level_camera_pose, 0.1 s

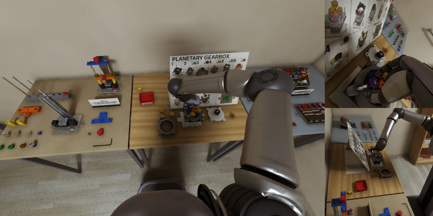R 151 567 385, 0 100 0, 100 0 8, 20, tips 13 17 104, 13 62 105, 5 36 63, -8 34 56. Base. Camera 669, 0 83 55, 100 0 0
R538642346500600500600500508020t500500500i500500500m500500500r500500500 B500500500

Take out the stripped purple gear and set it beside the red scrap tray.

R538642346500600500600500508016t500505500i500496500
